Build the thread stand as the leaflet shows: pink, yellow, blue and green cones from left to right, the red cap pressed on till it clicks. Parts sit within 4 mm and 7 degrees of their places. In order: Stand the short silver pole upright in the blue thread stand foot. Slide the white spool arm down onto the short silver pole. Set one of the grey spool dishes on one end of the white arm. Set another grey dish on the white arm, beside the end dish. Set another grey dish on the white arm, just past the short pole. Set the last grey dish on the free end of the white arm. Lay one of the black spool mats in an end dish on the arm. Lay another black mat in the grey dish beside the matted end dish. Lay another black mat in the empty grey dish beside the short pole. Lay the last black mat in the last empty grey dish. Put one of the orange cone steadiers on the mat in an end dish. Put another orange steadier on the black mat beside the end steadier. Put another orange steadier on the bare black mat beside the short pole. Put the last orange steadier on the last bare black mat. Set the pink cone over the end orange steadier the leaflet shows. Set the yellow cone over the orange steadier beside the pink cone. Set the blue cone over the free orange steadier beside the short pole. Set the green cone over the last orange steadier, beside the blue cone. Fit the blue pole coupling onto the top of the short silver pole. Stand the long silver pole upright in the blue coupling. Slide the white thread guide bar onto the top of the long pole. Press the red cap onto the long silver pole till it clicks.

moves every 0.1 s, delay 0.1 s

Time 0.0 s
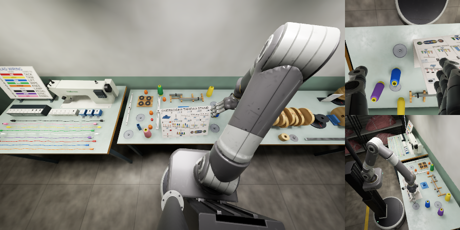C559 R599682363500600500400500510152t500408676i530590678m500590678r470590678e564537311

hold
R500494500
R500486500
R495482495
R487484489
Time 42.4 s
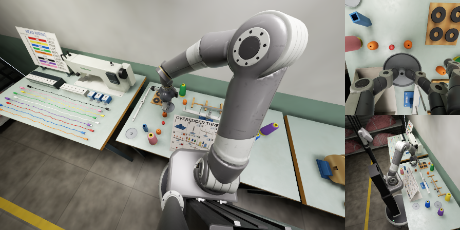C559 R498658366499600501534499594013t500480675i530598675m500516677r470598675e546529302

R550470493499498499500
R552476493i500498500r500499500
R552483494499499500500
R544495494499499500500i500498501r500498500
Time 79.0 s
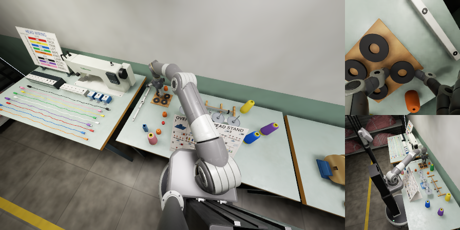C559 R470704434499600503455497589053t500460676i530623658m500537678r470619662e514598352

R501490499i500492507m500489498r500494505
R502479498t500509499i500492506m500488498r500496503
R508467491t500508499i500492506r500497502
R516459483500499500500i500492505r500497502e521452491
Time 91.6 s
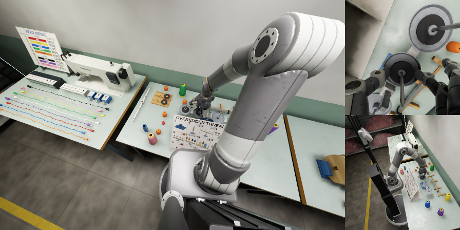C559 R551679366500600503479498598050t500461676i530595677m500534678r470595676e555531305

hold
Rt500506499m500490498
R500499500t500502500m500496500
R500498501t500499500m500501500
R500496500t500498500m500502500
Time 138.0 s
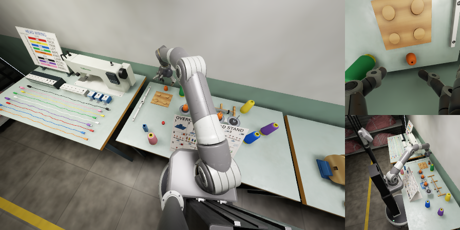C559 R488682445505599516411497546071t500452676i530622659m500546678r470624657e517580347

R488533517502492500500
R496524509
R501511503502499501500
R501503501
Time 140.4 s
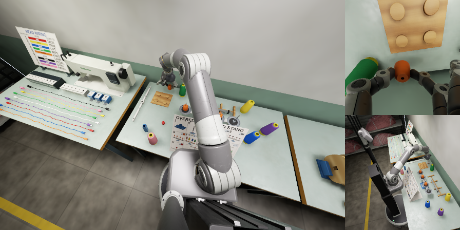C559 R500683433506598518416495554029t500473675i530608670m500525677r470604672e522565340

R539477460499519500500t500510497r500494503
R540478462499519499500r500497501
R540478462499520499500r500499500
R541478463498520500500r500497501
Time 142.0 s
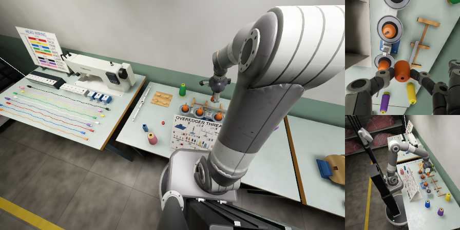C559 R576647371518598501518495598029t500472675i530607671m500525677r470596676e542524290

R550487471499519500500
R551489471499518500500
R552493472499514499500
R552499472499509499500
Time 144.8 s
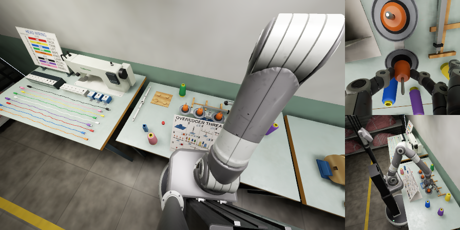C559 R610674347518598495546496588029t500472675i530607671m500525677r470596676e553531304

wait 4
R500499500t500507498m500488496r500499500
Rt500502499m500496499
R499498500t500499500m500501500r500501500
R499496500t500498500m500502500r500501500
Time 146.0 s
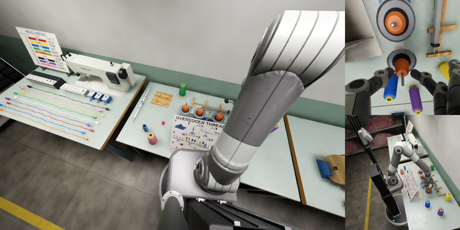C559 R608667347518598495546496589038t500468676i530607671m500529677r470596676e551529300

R461463504500501501500t500475500i500509493m500525500r500516490
R453465503t500479500i500508494m500520500r500514490
R449468502500501502500i500508493m500512500r500511492
R447471501500501503500i500510492r500509493
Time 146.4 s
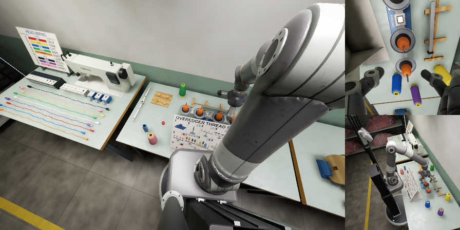C559 R587649349517598496547495588090t500442676i530618663m500556678r470619662e544522279

R446474500500501503500r500506495
R444477498500501503500i500504496
R442480496500501503500
R441483494500501503500
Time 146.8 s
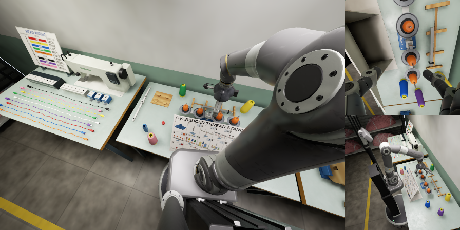C559 R563638349514599497549496587094t500440676i530624657m500558678r470624657e543520266

R441486493500501503500
R440489492501501503500
R440493490501501503500
R440496488500501503500
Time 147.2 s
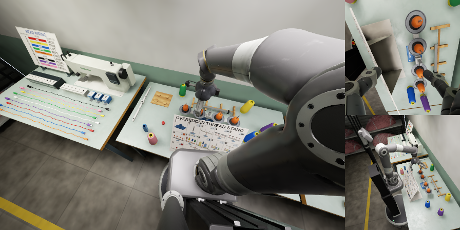C559 R537633345511599499550495586094t500440676i530625657m500558678r470624657e543520259

R440500487500501503500
R441503486501501503500
R442507484501501503500
R442511482501501503500
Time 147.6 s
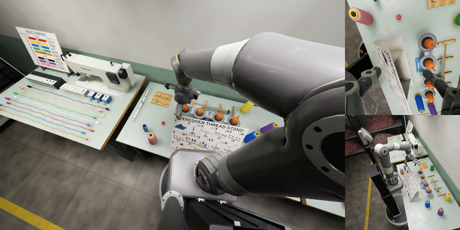C559 R511634340508600500552496585094t500440676i530625657m500558678r470624657e541520260

R444515481501501503500
R445519480500501504500
R448524479500501504500
R450529479501501503500
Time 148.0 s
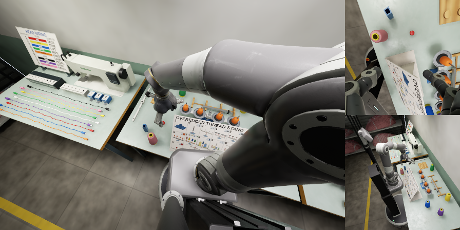C559 R490641332505600501553496585094t500440676i530625657m500558678r470624657e538520264

R454534478501501503500
R458538479501501503500
R466541482
R475541486
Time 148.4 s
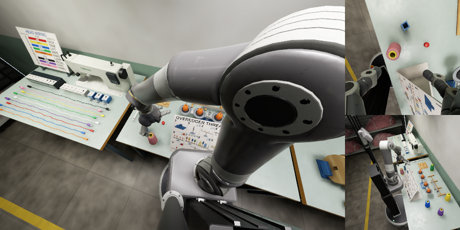C559 R470656323503600503555496584094t500440676i530625657m500558678r470624657e529521274

R486534491
R494524496
R499513499
hold
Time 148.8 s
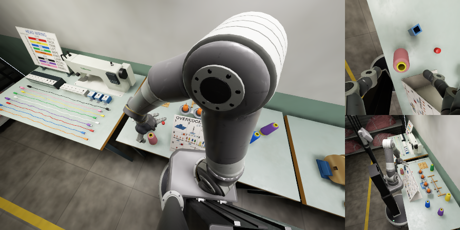C559 R465669320503600502555497584094t500440676i530625657m500558678r470624657e519525284

hold
hold
hold
hold
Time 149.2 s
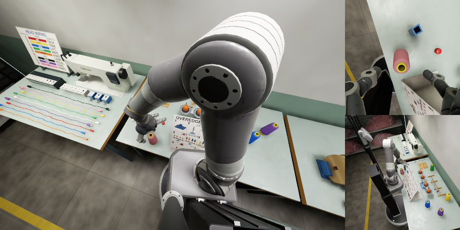C559 R465669320502600503555497584094t500440676i530625657m500558678r470624657e519525284

hold
hold
hold
hold
R500511499t500507500m500493500
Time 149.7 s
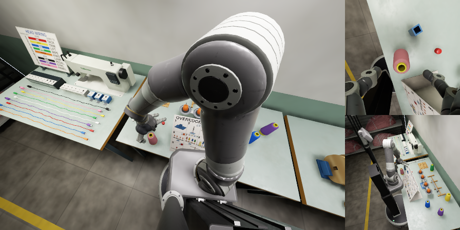C559 R465669320502600503555497584094t500440676i530625657m500558678r470624657e519525284

R499522499t500512500m500487500
R499525500
R500522500t500510500m500488500
R501517500t500511500m500488500
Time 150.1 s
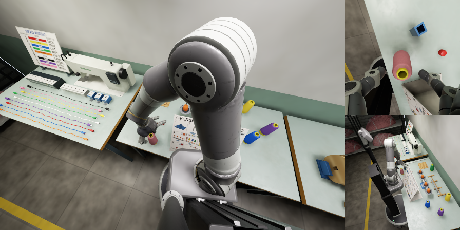C559 R464679320502600502555497584070t500451676i530625657m500545678r470624657e512529290

R500511500t500511500m500488500
R500505500t500512500m500489500
Rt500511500m500495500
Rt500505500m500496500
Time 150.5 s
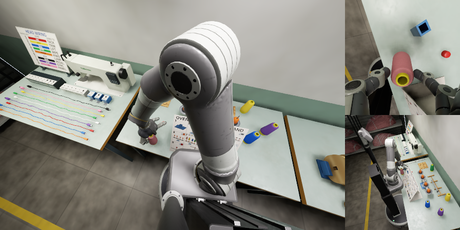C559 R465682320502600503555497584047t500463676i530625657m500533678r470624657e510530292

Rt500501499m500496499
Rt500505498i500496504m500488497r500496504
R500498500t500510497i500493506m500482495r500493506
R501489500t500512497i500493506m500482495r500493506
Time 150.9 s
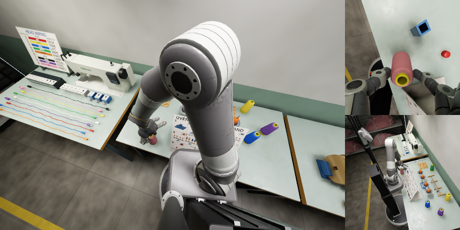C559 R465682320502600503555497584044t500464676i530622660m500531678r470622660e511530292

R502478502t500512497i500492506m500482495r500492506
R509468509i500492506r500492506
R517461518i500492506r500492506
R525458526i500492505r500492505
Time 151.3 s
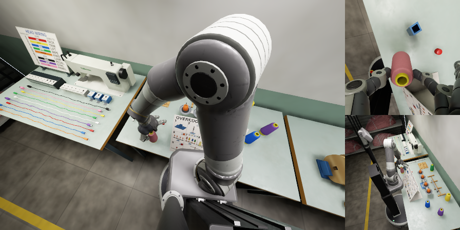C559 R467671323502600503555497584044t500464676i530613666m500531678r470613666e517527287

R530459530i500492505r500492505
R533460533500499500500i500492505r500492505
R533461534500498500500i500492504r500492504
R534462533500498499500
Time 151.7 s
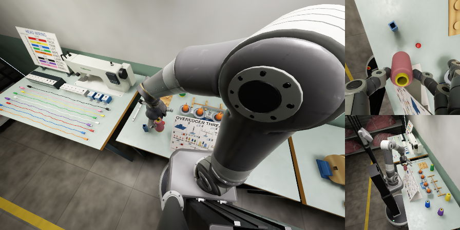C559 R481653336501600503554497584044t500464676i530604672m500531678r470604672e529522277

R535463533500498499500
R536463533499498499500i500495502r500496502
R537465533499498499500
R538467535500498499500
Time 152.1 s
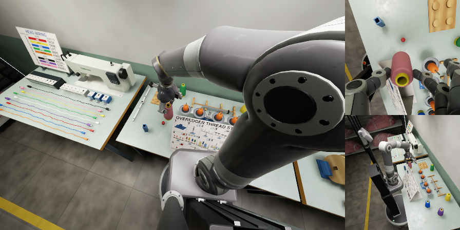C559 R498635352501600502551498586044t500464676i530596676m500531678r470597676e536520271

R540470535
R542475535500498499500
R542483535
R537496530
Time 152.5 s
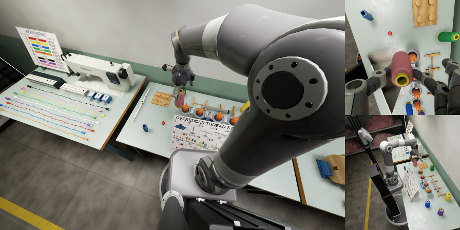C559 R517624367501600502548498588044t500464676i530595676m500531678r470596676e538521275

R529508523501499499500
R517515514
R508517506
R502512501500500500500
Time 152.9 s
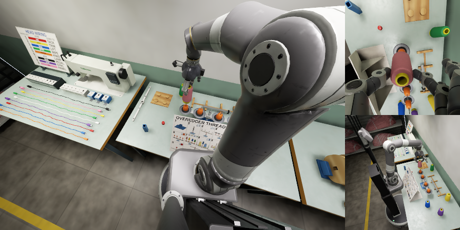C559 R525629374501600503547497588044t500464676i530595676m500531678r470596676e538522282

hold
hold
hold
R499508501500500499500
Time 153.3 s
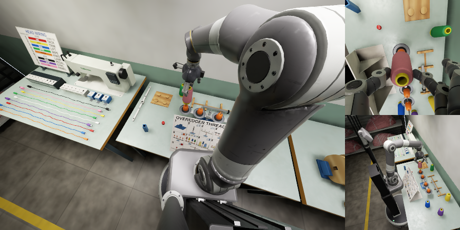C559 R526630374501600502547497588044t500464676i530595676m500531678r470596676e538522282

R498517501500500498500
R498523501500500498500
R500525500
R501527500
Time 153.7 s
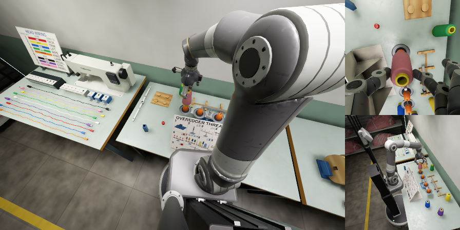C559 R525639375504600502547496588044t500464676i530595676m500531678r470596676e537523287

R501529499
R500528500
R500526499
R500519500
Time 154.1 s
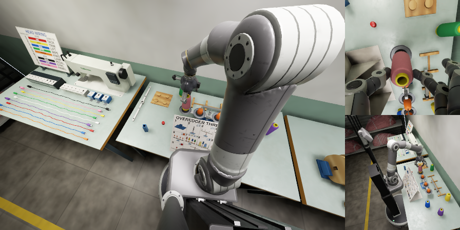C559 R525650374504600502547496588044t500464676i530595676m500531678r470596676e536525292

R500512500
hold
R500501499
hold
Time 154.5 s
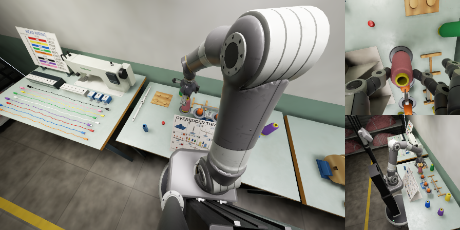C559 R525655374504600502547496588044t500464676i530595676m500531678r470595676e535526295

hold
Rt500509498m500486496r500499500
R500499500t500503499m500495499
Rt500499500m500501500r500501500
R500498500t500498500m500502500r500501500
R500498500t500497500m500503500
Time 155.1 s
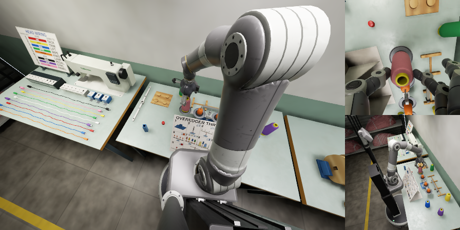C559 R525655374504600503547496588047t500462676i530595676m500533678r470596676e535526295

R500496500t500496500m500504500
R501488500t500488500i500514493m500513500r500514492
R503480501t500481500i500520489m500520500r500517490
R513476501500498500500t500481500i500522486m500520500r500516490
